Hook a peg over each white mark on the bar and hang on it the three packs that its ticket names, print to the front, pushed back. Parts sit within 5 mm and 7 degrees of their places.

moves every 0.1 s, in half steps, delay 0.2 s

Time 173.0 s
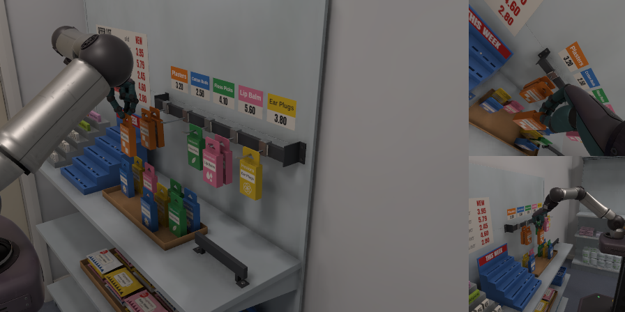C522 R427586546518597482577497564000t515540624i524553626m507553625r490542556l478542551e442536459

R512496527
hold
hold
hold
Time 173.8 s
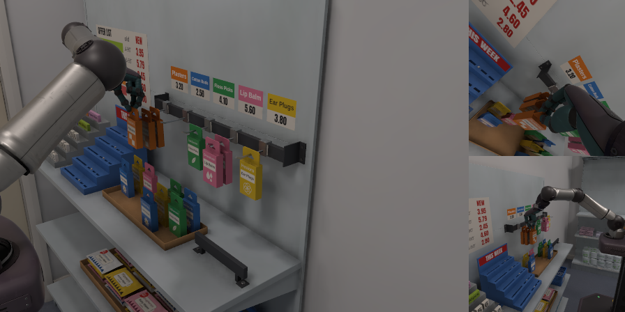C522 R429585557519597482577497564000t515540624i524553626m507553625r490542556l478542551e437539465

R500496496
hold
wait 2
R510500508499498497500
R517502514499496493500
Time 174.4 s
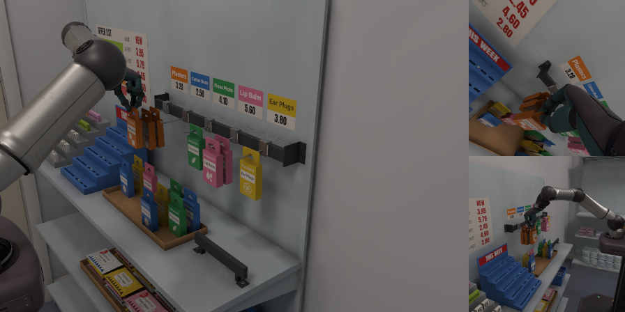C522 R429585556519597482577497564000t515540624i524553626m507553625r490542556l478542551e438539465

R523504520
R523504520
R523504517502500496500e500516512
R518504512505500496500
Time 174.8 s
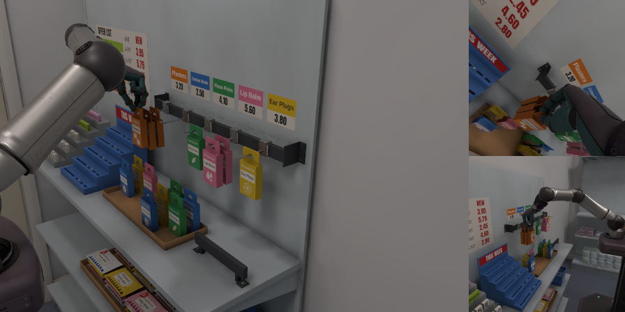C522 R432586559522596482576495565000t515540624i524553626m507553625r490542556l478542551e437539466

R511504506511500488500
R504502500519500478500
R499500497525500471500
R499500497527498467500
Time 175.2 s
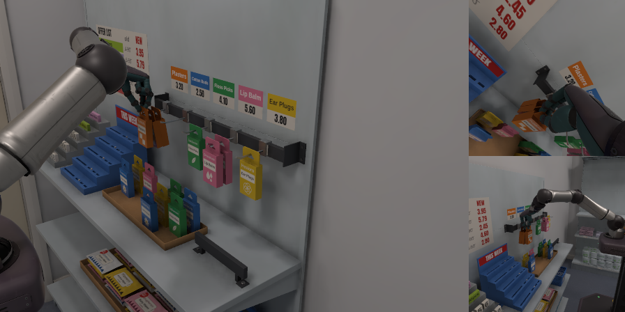C522 R436587562526595485575489565000t515540624i524553626m507553625r490542556l478542551e437541467

R499500497525500471500e498492495
R502500496521500475500
R504500500513500484500
R510500503
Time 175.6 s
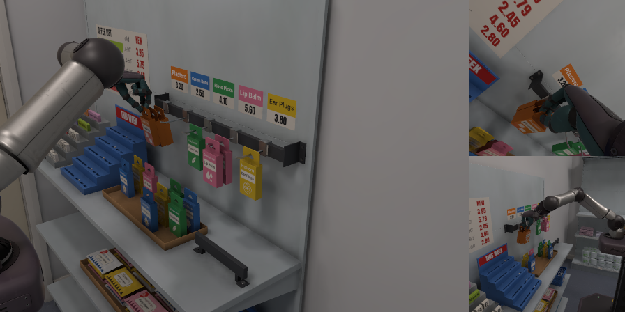C522 R436587563543590500571466562000t515540624i524553626m507553625r490542556l478542551e437538465

R509498505500500500500
R507498504494500506500
R504498500488500514500
R503500499486500517500
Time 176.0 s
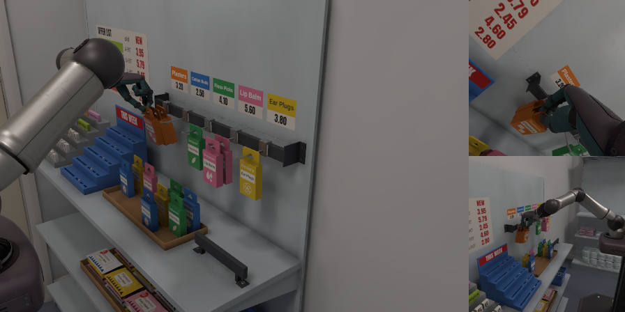C522 R438587564547588503570461560000t515540624i524553626m507553625r490542556l478542551e437538465

R503500499486500517500
R503500499491500513500t501509497i499496498m499496498
R501498498493500508500t500503499i500499499m500499499
Rt500499500i500501500m500501500
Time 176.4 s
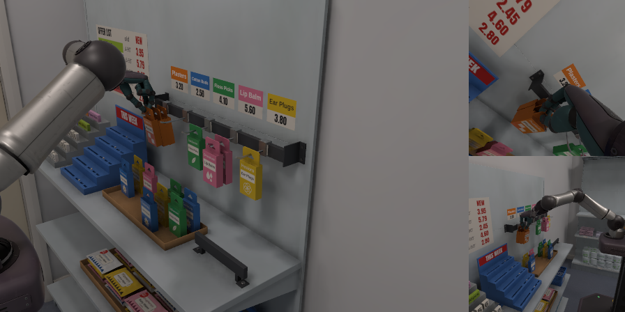C522 R438588564538592495573473563000t515540624i524553626m507553625r490542556l478542551e437539466

Rt500497500i500503500m500503500
Rt500496500i500504500m500504500
hold
Ri500503500m500503500r500499502l500499502
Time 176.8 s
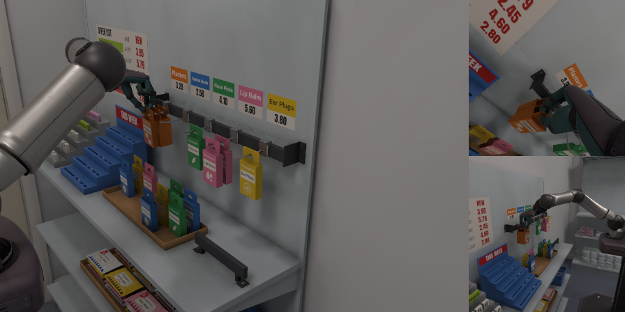C522 R438588564536593493573476564002t515538624i524555625m507555625r490542556l478542551e437540466

Rm500501500r500499504l501497503
Rl500498505
Rr500499506
Ri500499500l500500502
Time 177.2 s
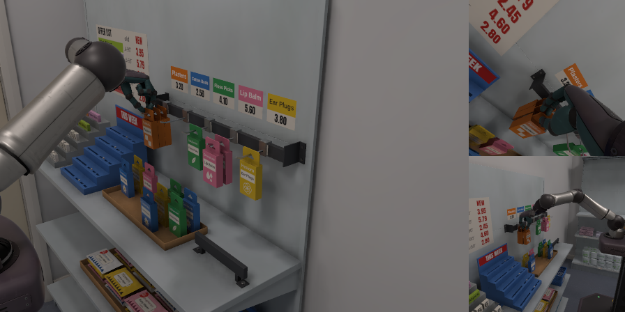C522 R438588564536593494573476564008t515535624i524559625m507558625r490541559l479540554e437540466

Rr500499504l501500502
Rr500500502
Rr500500502l501500502
Rl500500502
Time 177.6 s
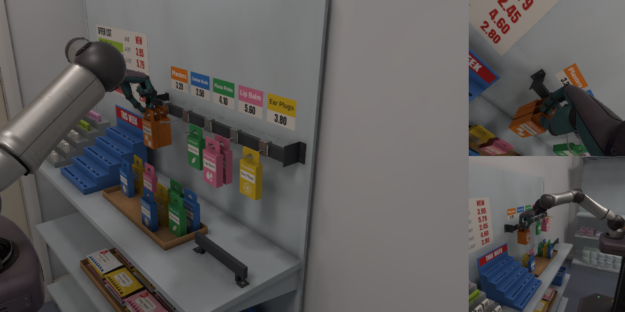C522 R438588564536593494573476564008t515535624i524558625m507558625r490540564l479539557e437540466

hold
hold
R498480495t500498500i500503500m500502500
R497464489t500497500m500503500
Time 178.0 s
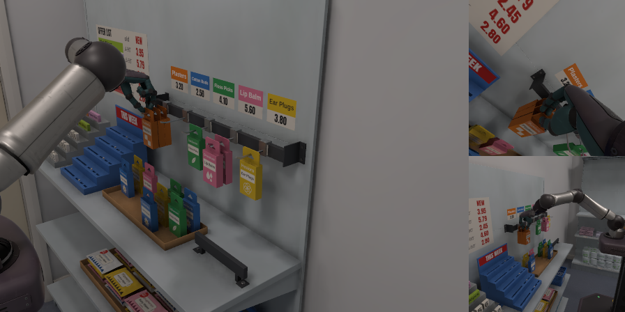C522 R438588564536593494573476564008t515535624i524558625m507558625r490540566l478539559e437540466

R491460467501500503500i500503500e506480481
R483470443498500504500e518474464
R478486412497500505500e527466446
R475498392497500505500e531462435
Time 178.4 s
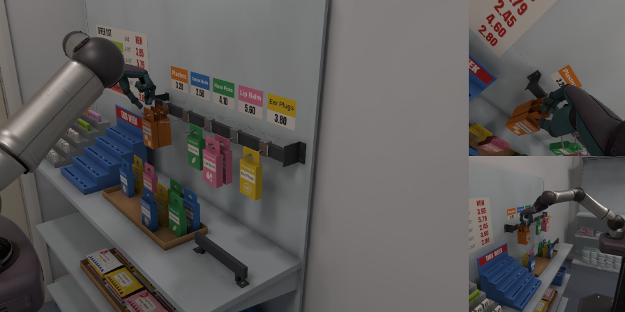C522 R437583561535593494573476564013t515533624i524561625m507561625r490540566l478539559e437537465

R487518383496502507500e539466425
R506536385493502508500e545476422
R531552394493502508500e551488423
R546564400493502508500e553498424
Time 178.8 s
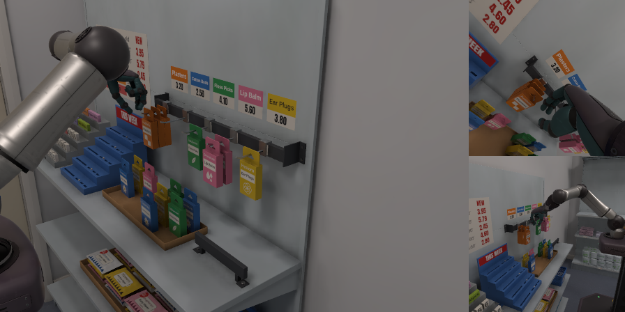C522 R434584544533594492574480564014t515532624i524561625m507561625r490540566l478539559e442531454

R555568405493502508500e554504422
R556570407494502511500e550508422
R557568408494500511500e546510420
R557570408495500509500e543514421
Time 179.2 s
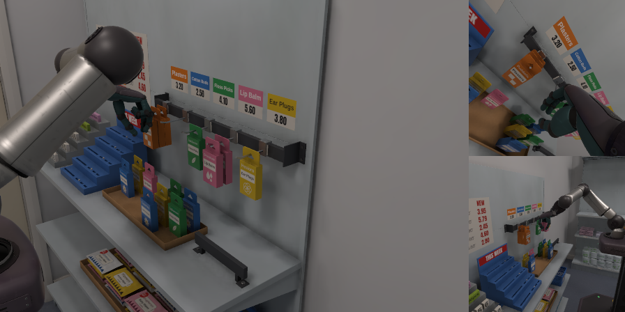C522 R441595527528595488576485564014t515532624i524561625m507561625r490540566l478539559e451530440

R560572416493500508500e542520427
R563578427493502508500e542528436
R569580449494502506500e538536455
R569578470496502507500
